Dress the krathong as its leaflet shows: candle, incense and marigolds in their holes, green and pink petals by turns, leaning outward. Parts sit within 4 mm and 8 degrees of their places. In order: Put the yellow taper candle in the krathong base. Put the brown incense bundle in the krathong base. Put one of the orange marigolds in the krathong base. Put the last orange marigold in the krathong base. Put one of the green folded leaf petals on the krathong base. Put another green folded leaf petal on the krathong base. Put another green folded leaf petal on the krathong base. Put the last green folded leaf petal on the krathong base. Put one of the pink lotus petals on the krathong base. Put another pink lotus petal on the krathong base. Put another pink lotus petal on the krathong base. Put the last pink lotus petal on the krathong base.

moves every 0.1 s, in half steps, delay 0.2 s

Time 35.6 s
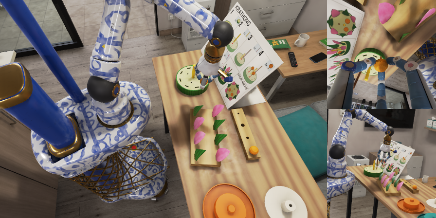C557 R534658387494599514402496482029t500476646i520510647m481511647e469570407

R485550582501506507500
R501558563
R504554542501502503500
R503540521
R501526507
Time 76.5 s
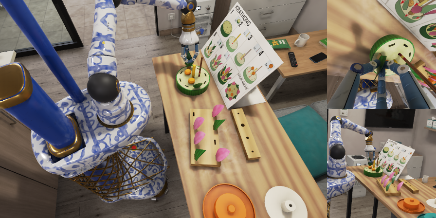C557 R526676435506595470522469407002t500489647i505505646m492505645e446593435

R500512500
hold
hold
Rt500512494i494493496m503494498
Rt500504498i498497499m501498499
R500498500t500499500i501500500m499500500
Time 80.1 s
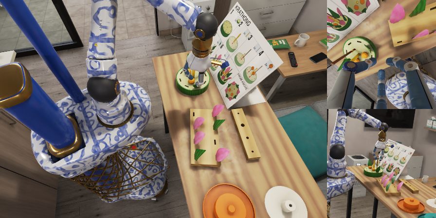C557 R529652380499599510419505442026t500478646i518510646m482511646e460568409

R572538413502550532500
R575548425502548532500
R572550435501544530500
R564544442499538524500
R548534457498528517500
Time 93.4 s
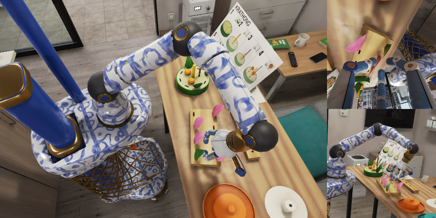C557 R534666315468591526406466505027t500478647i518511646m481510647e514593368

hold
hold
hold
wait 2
R497506501
R490516502501500498500
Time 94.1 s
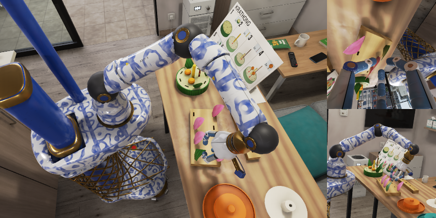C557 R533667314468591526406465505027t500478647i518511646m481510647e515594368

R480530504501498498500
R473538505501498498500
R474540503499498497500
R477538502
R479532501
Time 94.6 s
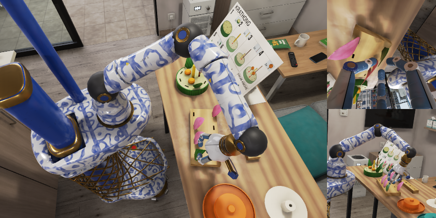C557 R529674315469591526406466504027t500478647i518511646m481510647e515594369

R486528502
R491520500500500500500
R496512500
R498504499
hold
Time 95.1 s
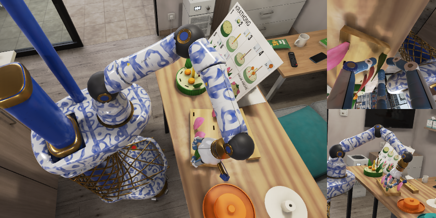C557 R525681315469591526406467504027t500478647i518511646m481510647e516596370

R500500500
hold
Rt500503500i498499501m503499500
Rt500505500i497498501m505498500
Rt500505500i496498500m505497500
Rt500505500i495497500m505497500
Rt500505500i495497500m505497500
Rt500505500i495497500m505497500
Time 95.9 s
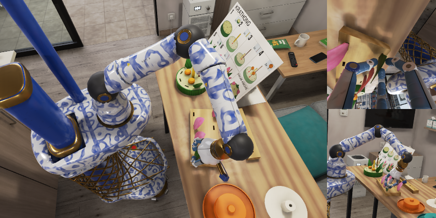C557 R525682315469591526406467504019t500483647i516509647m485509647e516596370

Rt500505500i495497500m505497500
Rt500500499i494497499m501499499
Rt500499499i494496499
Ri494496499
Rt500503499i497497498m503498499
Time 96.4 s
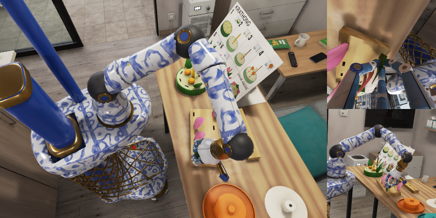C557 R525681315469592526406467504008t500487647i510507648m490506648e516596370

Rt500508497i493495495m509495496
Rt500512495i489492492m513492493
Rt500512494i488491491m513492492
hold
Rt500511495
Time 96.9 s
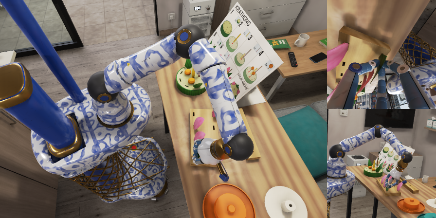C557 R525682315469591526406467504003t500487646i506505646m493504646e516596370

Ri489492492
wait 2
R500494500
R500486500
R500472500
R500458500
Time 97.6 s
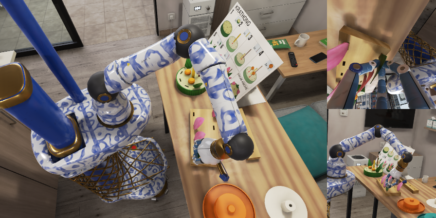C557 R525681315469591526406467504002t500487646i505505646m494504645e516596370

R500446504502494496500
R502438510502488492500e475464515
R504434520503474481500e461448525
R505436531504460473500
R505438540504448464500
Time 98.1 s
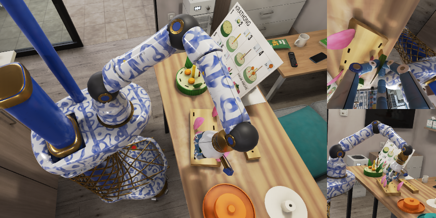C557 R526668316472593525404471498002t500487646i505505646m494504645e511589372

R505440545501442461500
R505444549499438457500
R505450554496436458500
R504462560491436460500e373434518
R504474564487438463500e372446511
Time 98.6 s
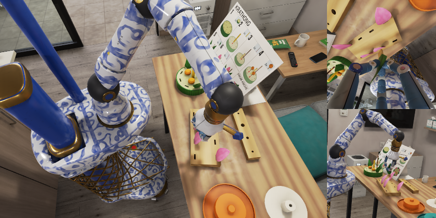C557 R528653327495598517413504451002t500487646i505505646m494504645e490569380

R502488572485438463500e378458509
R501496576481436466500e395476529
R499500580477434469500e412496553
R497500583474434472500e420508563
R494500584471434477500t500511494i489493492e422516564
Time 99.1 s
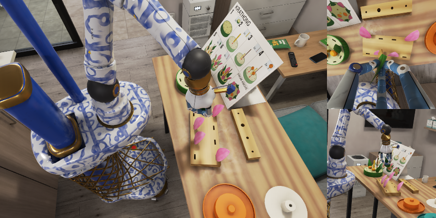C557 R529649344521597507458516411002t500488646i505505646m494504645e459556385

R491500582469434481500e421518557
R490500584467432486500e423522549
R486500587465432490500i488491492e423522538
R485502586463432493500e430522530
R482506582463432498500e438520521
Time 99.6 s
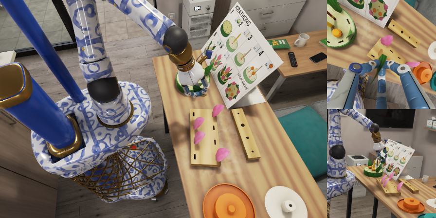C557 R528649366537593498518491402002t500488646i506505646m494505645e438561400

R482512582462432504500e451516514
R478520581462432508500e462512508
R477526578463432511500e473508505
R475530579464432514500e481506502
R472532580466432515500
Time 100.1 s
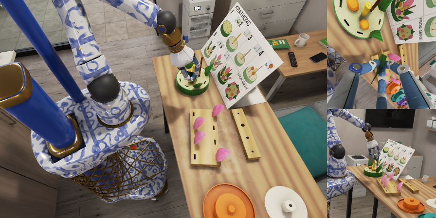C557 R523652387540591490570463438002t500488646i506505646m494505645e423566406

R469534576468432515500
R469534572468436515500
R470536566471440515500
R477540551479454512500
R484540532488470507500
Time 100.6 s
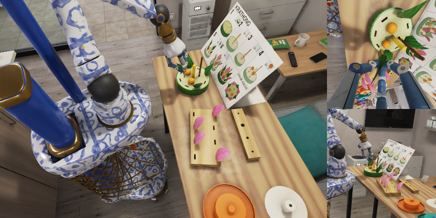C557 R515661407536592483593464501002t500488646i506505646m494505645e420568408

R493532514496486505500
R497522505499494502500
hold
hold
hold
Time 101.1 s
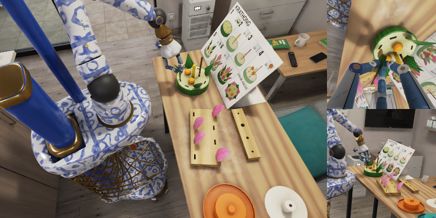C557 R512669413535592482593470523002t500488646i506505646m494505645e422569411

hold
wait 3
R502506501501502498500
R502514501500502496500
R502522501
R502524501501500498500
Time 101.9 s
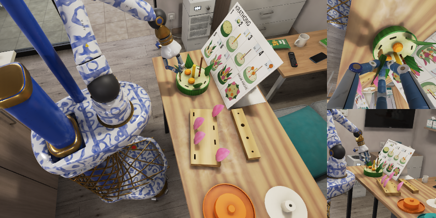C557 R513669413535592482592469522002t500488646i506505646m494505645e422570411

R500520500
R500514500
hold
Ri487491491
hold
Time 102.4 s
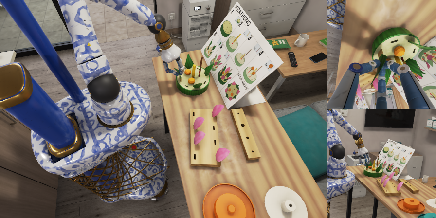C557 R513675414536591482592468522002t500488646i506505646m494505645e424571414

hold
R500500500
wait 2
R500508500
R500518500
R500522500
R501520498
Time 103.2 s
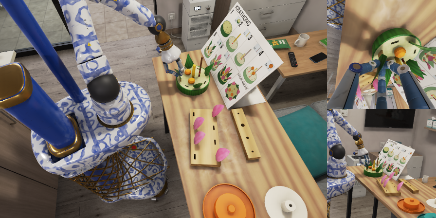C557 R513676414537591482592467522002t500488646i505505646m494505645e424571414

R501512498
hold
hold
Rt500508496i490493493m509494494
R500498500t500503499i496498498m503498498
R500496500t500499500i501500500m499500500
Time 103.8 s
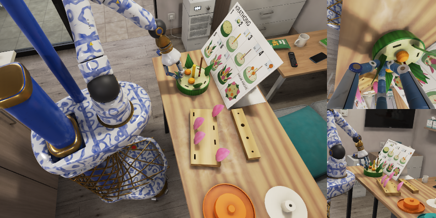C557 R513680413537591482592467522002t500488646i506505646m494505645e426572416

Rt500499500i501501500m499501500
R500498500t500498500i502501500m499501500
Ri502501500m498501500
Rt500495499i506503500m494503500
Rt500492500i510504500m491504501
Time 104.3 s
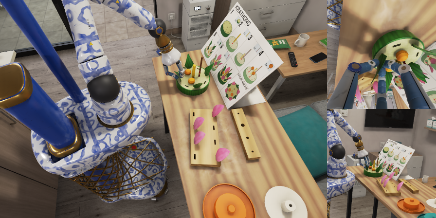C557 R513679414537591482592467522007t500485647i508506646m492506646e426572415

Rt500494500m491504501
Rt500498500
Ri503501500
R498496499
R496492498
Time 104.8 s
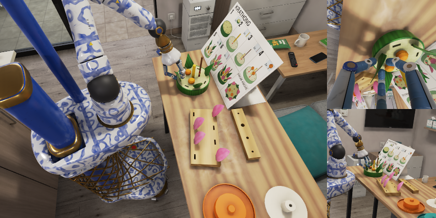C557 R513679414537591482592467522025t500478646i517510646m482510647e426572415

R490480497
R484468497
R476454495
R469440491
R468428484501502507500e450484451
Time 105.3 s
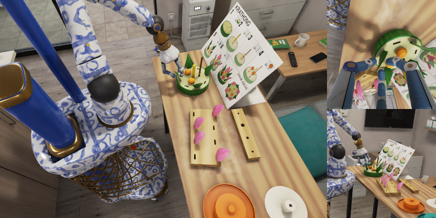C557 R510674413536591483592468522026t500479646i518511646m482511647e422571412

R469418476503506513500
R495426464505508518500
R529444450505510522500
R563468440503510526500
R580486437501508525500e631460473
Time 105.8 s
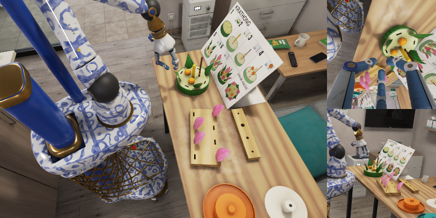C557 R505656406527595485595476518026t500479646i518511646m482511647e413565399

R585496439502508523500e641466458
R583498445504508520500e624486474
R576498450502506519500
R569498454500506518500
R580502446498508521500
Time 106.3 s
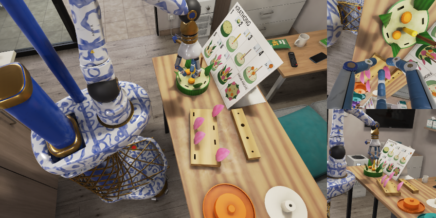C557 R524653391505599487599497510026t500479646i518511646m482511647e445557392

R598508432498510530500
R602524428498510535500
R595540429497512534500
R580552432495512533500
R569560440497510530500
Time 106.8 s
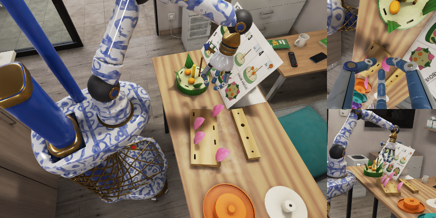C557 R546655376478596485597523503026t500479646i518511646m482511647e479571401

R552554454498508523500
R532538467499506515500
R516520481499502506500
R506508492
hold
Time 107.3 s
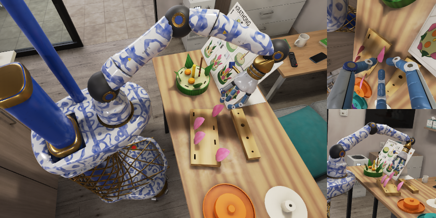C557 R559667364455588485589545495026t500479646i518511646m482511647e509595393

hold
hold
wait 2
R498508499500502500500e501508507
R495518497
R486532497498502499500
